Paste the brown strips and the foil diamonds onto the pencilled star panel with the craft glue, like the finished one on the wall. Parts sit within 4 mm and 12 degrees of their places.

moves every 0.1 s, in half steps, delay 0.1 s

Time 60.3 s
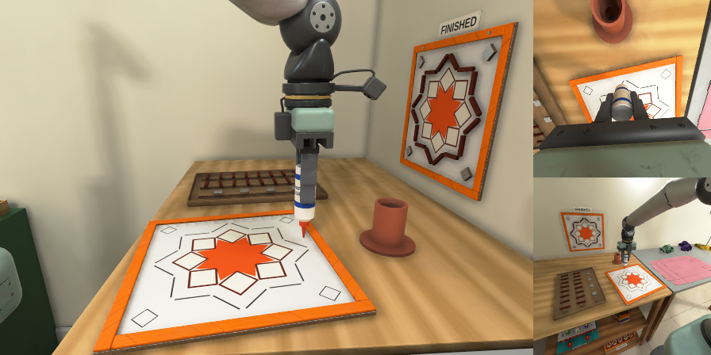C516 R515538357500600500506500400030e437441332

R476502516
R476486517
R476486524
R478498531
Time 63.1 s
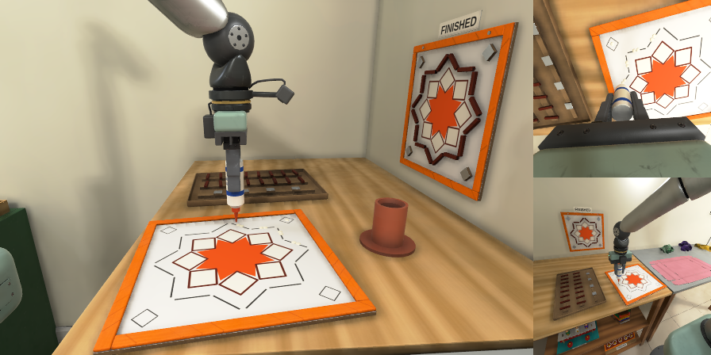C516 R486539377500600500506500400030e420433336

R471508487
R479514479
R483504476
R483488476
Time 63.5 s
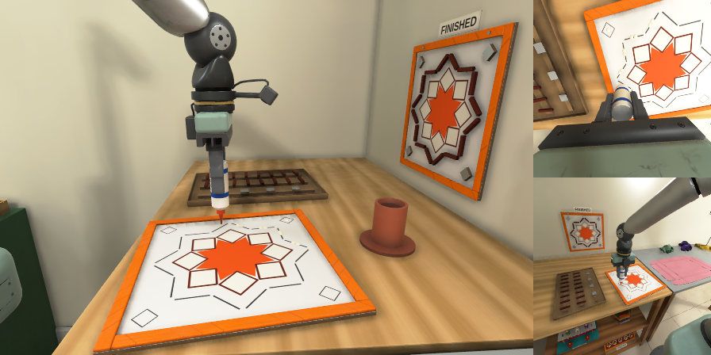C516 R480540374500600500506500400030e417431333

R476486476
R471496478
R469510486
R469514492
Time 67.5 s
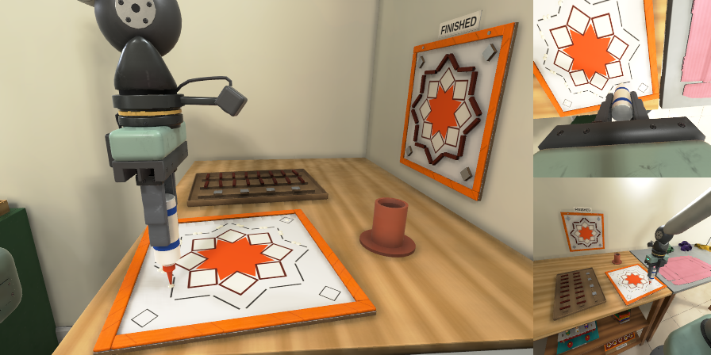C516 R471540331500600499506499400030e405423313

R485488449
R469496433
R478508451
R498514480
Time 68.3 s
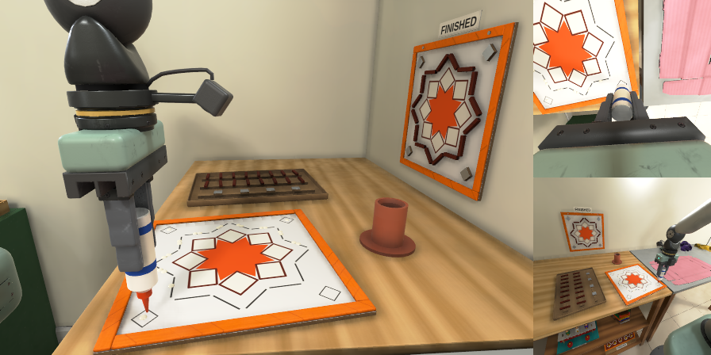C516 R469539319500600500506499400030e400421308

R547510544e544512539
R536514520e536510532
R529502507
R526488504
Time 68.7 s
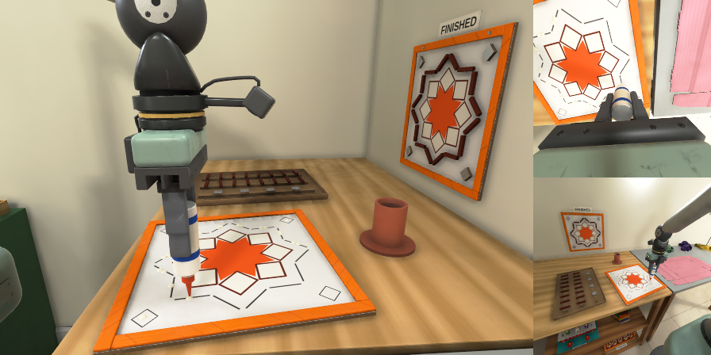C516 R479540327500600499506499400030e409424315

R514488502
R506494500
hold
hold
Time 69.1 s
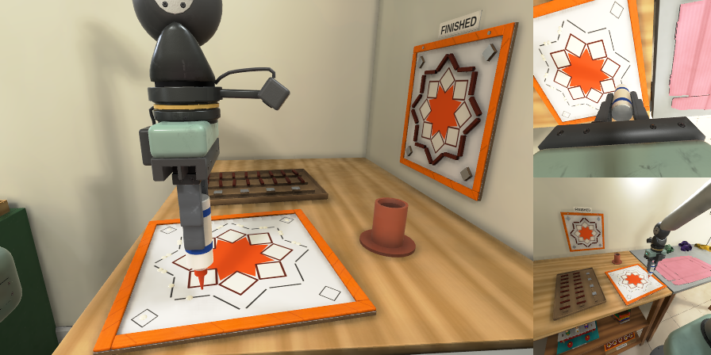C516 R482538327500600499506499400030e411424316

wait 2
R516500497
R532502491
R535510488
R528514486
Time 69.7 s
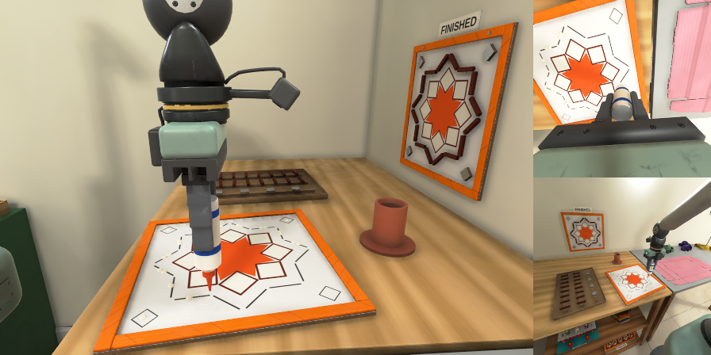C516 R485538326500600499506499400030e413425317

R526502485
R524488484
R530488493
R535498503
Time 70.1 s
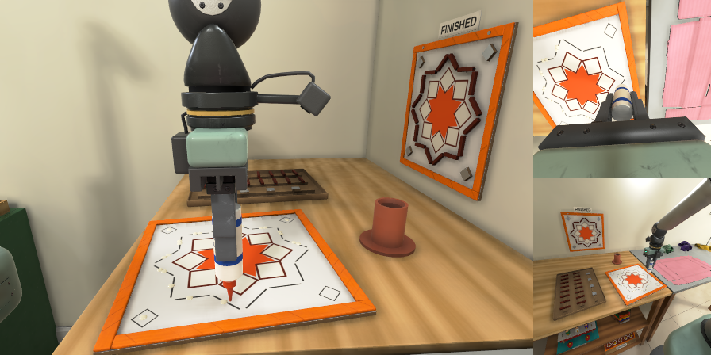C516 R491539323500600499506499400030e418427318

R531510516
R522514524
R517502524
R516486524
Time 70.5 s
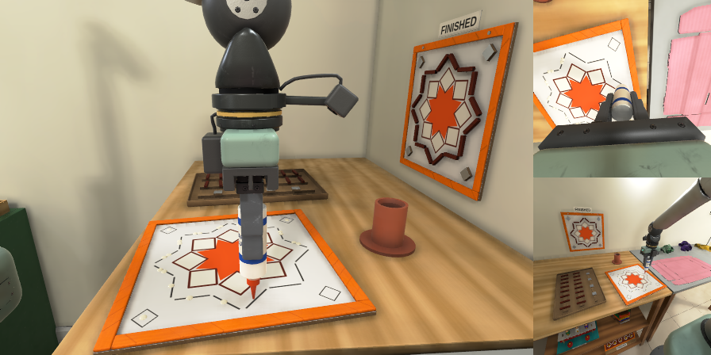C516 R497540326500600499506499400030e423430321

R524486524
R531498522
R533510515
R529514507
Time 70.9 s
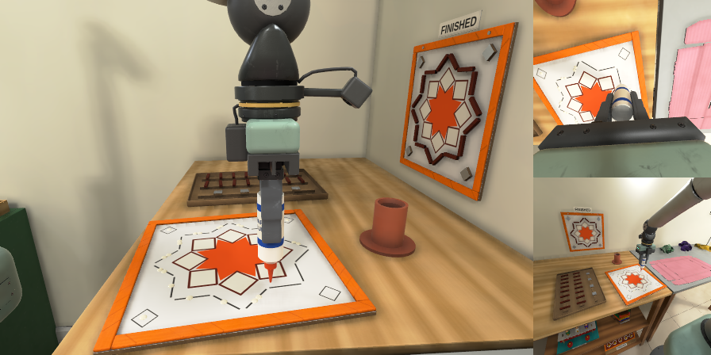C516 R503538331500600499506499400030e426432323

R528502505
R531488501
R551488485
R568498469
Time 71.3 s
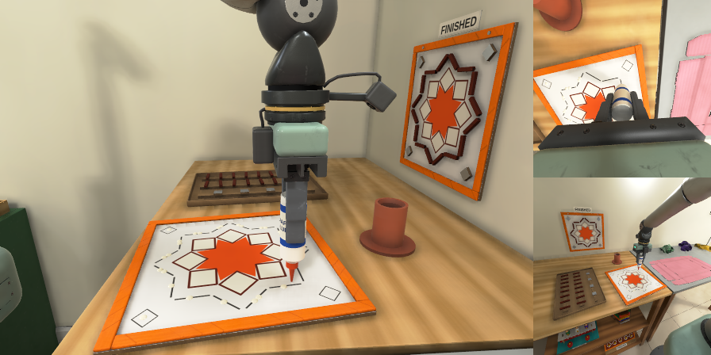C516 R509539332500600499506499400030e431435325

R549510478
R520514498
R508500509501500498500
R502488513
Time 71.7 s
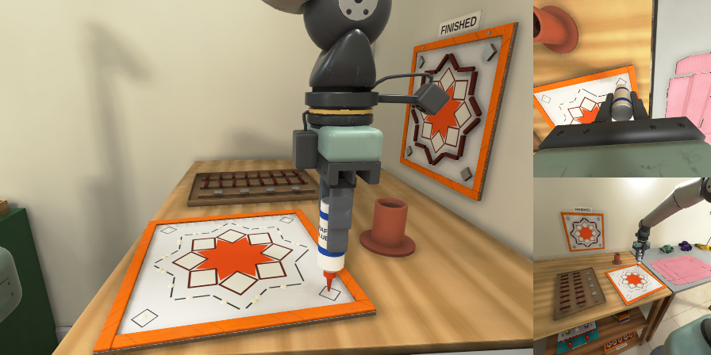C516 R519540329500600499506499400030e439440325

R471488531
R447496548
R456508547
R480516536
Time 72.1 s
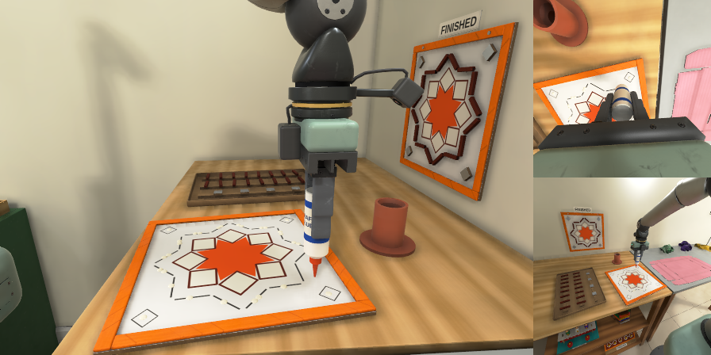C516 R514538335501600500506500400030e434437326

R495504530
R497486530
R500486534e496504518
R505498537
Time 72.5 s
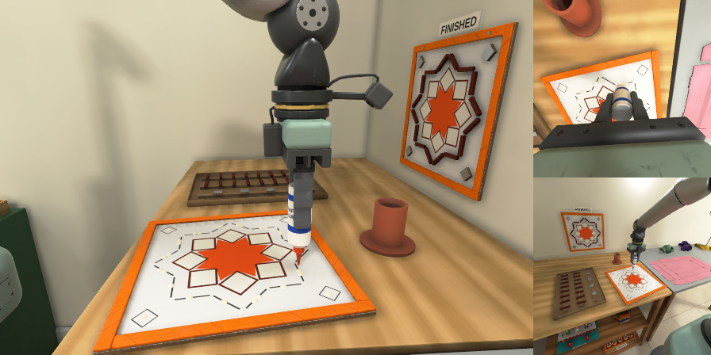C516 R511539342501600500506500400030e433437328

R513510533
R515514526
R517502524
R516488522
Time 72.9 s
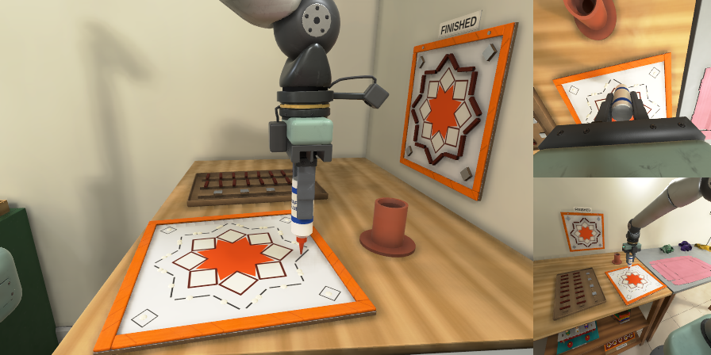C516 R513540350501600500506500400030e435439333

R508488513
hold
hold
hold
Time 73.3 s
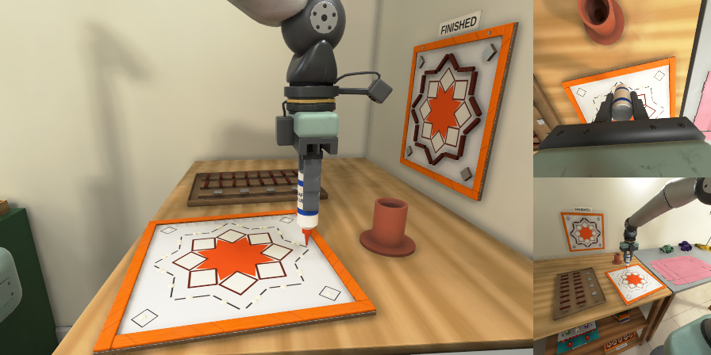C516 R515538353501600500506500400030e436440334

hold
hold
R503500499
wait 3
R506478502
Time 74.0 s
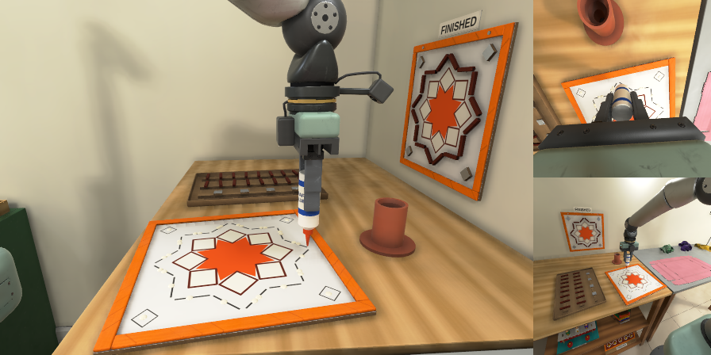C516 R516538353501600500506500400030e436441334

R515456505
R533438508499496502500
R549432511499492502500
R564438516500492500500
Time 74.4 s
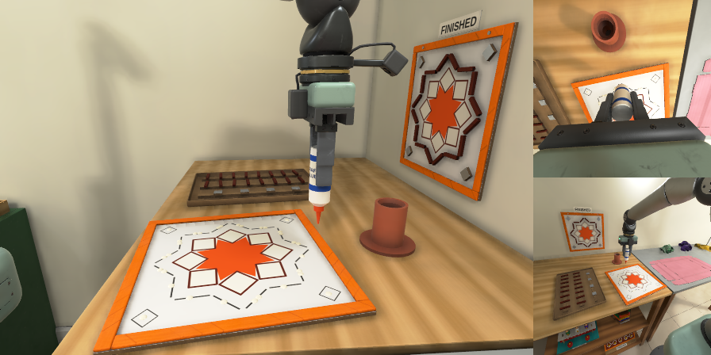C516 R521528354500600499508499400030e437441333

R574448519500490500500
R584464520500486500500
R586478521502486501500
R574498519502490501500
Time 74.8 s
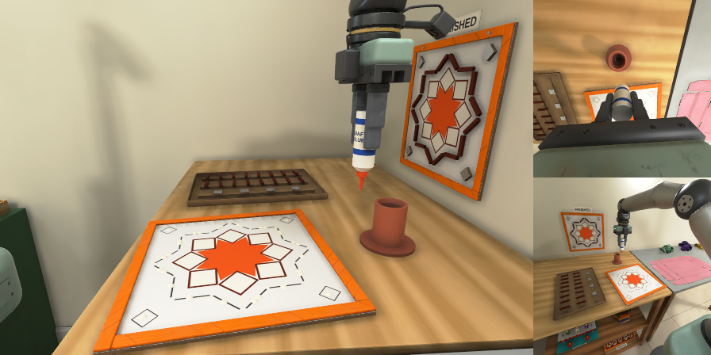C516 R538517358500600499517500401030e448451335

R557514514501492498500
R533516508
R515514505500498500500
R506508502
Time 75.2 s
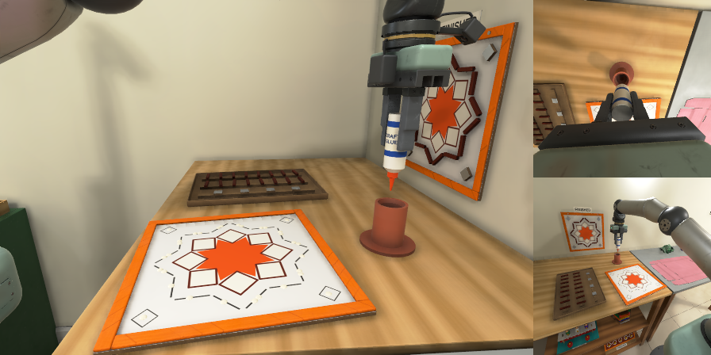C516 R548520361500600500521500402030e461467335

hold
R500500500501500498500
hold
hold
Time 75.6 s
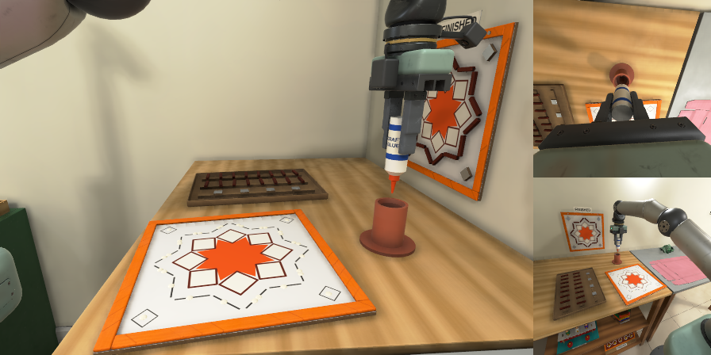C516 R549521361500600500522500402030e462469335

hold
hold
R501518503
R501536503
R501550503
